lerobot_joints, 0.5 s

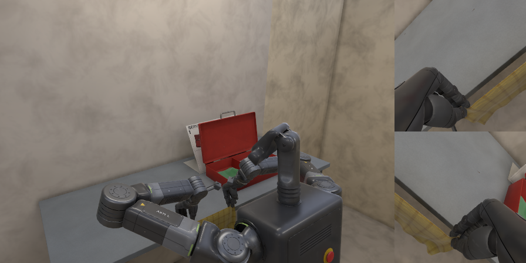R joints 90 41 -75 132 62 -95 78, 402 -101 61, -13 -1 -99, 98 13 -13, 0, tips 16 40 125, 24 51 126, 4 48 126, -13 47 122, -27 49 109. L joints 122 43 -111 133 70 -72 89, 400 115 61, -13 0 -99, -99 10 13, 0, tips 11 -40 124, 22 -49 125, 4 -53 126, -12 -47 122, -27 -49 110. Torso joints 207. Base. Camera -371 593 782, 78 -52 -34, -56 -83 -1
{"right_j1.pos": 89.5, "right_j2.pos": 41.3, "right_j3.pos": -75.4, "right_j4.pos": 131.6, "right_j5.pos": 62.5, "right_j6.pos": -95.2, "right_j7.pos": 78.3, "right_grip.pos": 0, "right_thumb_x.pos": 15.9, "right_thumb_y.pos": 39.8, "right_thumb_z.pos": 124.7, "right_index_x.pos": 24.4, "right_index_y.pos": 50.6, "right_index_z.pos": 125.8, "right_middle_x.pos": 4.2, "right_middle_y.pos": 47.8, "right_middle_z.pos": 125.9, "right_ring_x.pos": -12.6, "right_ring_y.pos": 46.9, "right_ring_z.pos": 121.8, "right_little_x.pos": -27.4, "right_little_y.pos": 48.9, "right_little_z.pos": 109.4, "left_j1.pos": 122.2, "left_j2.pos": 42.9, "left_j3.pos": -110.9, "left_j4.pos": 133.1, "left_j5.pos": 70.3, "left_j6.pos": -71.5, "left_j7.pos": 89.0, "left_grip.pos": 0, "left_thumb_x.pos": 10.7, "left_thumb_y.pos": -40.4, "left_thumb_z.pos": 124.4, "left_index_x.pos": 21.6, "left_index_y.pos": -48.6, "left_index_z.pos": 125.1, "left_middle_x.pos": 3.7, "left_middle_y.pos": -52.8, "left_middle_z.pos": 125.7, "left_ring_x.pos": -12.4, "left_ring_y.pos": -47.2, "left_ring_z.pos": 121.9, "left_little_x.pos": -27.1, "left_little_y.pos": -49.3, "left_little_z.pos": 109.5, "t1.pos": 207.5, "forward.pos": 0.0, "left.pos": 0.0, "turn_left.pos": 0.0}

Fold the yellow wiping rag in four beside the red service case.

{"right_j1.pos": 86.8, "right_j2.pos": 38.5, "right_j3.pos": -77.3, "right_j4.pos": 115.2, "right_j5.pos": 59.1, "right_j6.pos": -87.0, "right_j7.pos": 66.8, "right_grip.pos": 0, "right_thumb_x.pos": 17.3, "right_thumb_y.pos": 62.6, "right_thumb_z.pos": 115.3, "right_index_x.pos": 19.7, "right_index_y.pos": 36.3, "right_index_z.pos": 119.4, "right_middle_x.pos": 4.8, "right_middle_y.pos": 41.0, "right_middle_z.pos": 122.2, "right_ring_x.pos": -12.6, "right_ring_y.pos": 46.4, "right_ring_z.pos": 121.7, "right_little_x.pos": -27.4, "right_little_y.pos": 48.4, "right_little_z.pos": 109.4, "left_j1.pos": 116.7, "left_j2.pos": 39.2, "left_j3.pos": -113.2, "left_j4.pos": 116.5, "left_j5.pos": 70.2, "left_j6.pos": -64.3, "left_j7.pos": 78.0, "left_grip.pos": 0, "left_thumb_x.pos": 17.9, "left_thumb_y.pos": -64.3, "left_thumb_z.pos": 114.4, "left_index_x.pos": 19.9, "left_index_y.pos": -35.9, "left_index_z.pos": 119.5, "left_middle_x.pos": 4.9, "left_middle_y.pos": -45.1, "left_middle_z.pos": 122.0, "left_ring_x.pos": -12.4, "left_ring_y.pos": -47.2, "left_ring_z.pos": 121.9, "left_little_x.pos": -27.0, "left_little_y.pos": -49.3, "left_little_z.pos": 109.5, "t1.pos": 206.9, "forward.pos": 0.0, "left.pos": 0.0, "turn_left.pos": 0.0}
